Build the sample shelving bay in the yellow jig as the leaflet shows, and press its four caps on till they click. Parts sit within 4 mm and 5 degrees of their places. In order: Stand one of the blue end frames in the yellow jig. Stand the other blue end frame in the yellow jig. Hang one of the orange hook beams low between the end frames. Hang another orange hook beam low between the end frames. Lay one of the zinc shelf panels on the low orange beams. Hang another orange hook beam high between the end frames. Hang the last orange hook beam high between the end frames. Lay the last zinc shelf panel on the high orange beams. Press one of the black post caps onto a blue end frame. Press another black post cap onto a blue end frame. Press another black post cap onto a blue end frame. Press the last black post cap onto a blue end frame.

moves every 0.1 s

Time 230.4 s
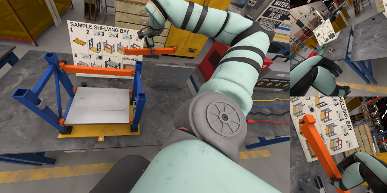C552 R522566376534594497469514594012t513528604i518552605m503552605e586521332 L372563212508599509572500431034t513484604i518438605m503437605e414546129 E451545

R468477464500496500500e480490510
R468478464500497501500e477487510
R469479463500497501500
R469482462500497500500
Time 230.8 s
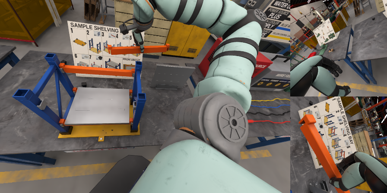C552 R507557360534594500464513592012t513528604i518552605m503552605e576517336 L372564212508599509572500431034t513484604i518438605m503437605e414546129 E451545

R468482462500497500500
R469483461500497501500
R469484460
R469485460500499501500
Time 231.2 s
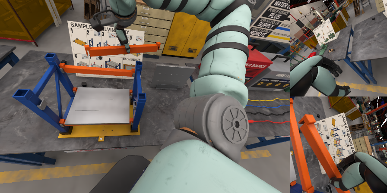C552 R493550344533594502460511591012t513528604i518552605m503552605e562510339 L372564212508599509572500431034t513484604i518438605m503437605e414546129 E451545

R470487460e457480498
R470489459
R470492459500500501500
R472498461
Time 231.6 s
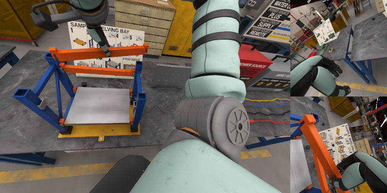C552 R480546327532595503460510591012t513528604i518552605m503552605e543501337 L372564212508599509572500431034t513484604i518438605m503437605e414546129 E451545

R477503465500500501500
R485507476
R493510487500500501500
R499507495
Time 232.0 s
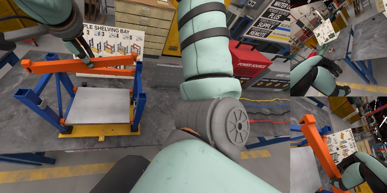C552 R472549316531595504460509591012t513528604i518552605m503552605e530500335 L372564212508599509572500431034t513484604i518438605m503437605e414546129 E451545

hold
hold
hold
hold
hold
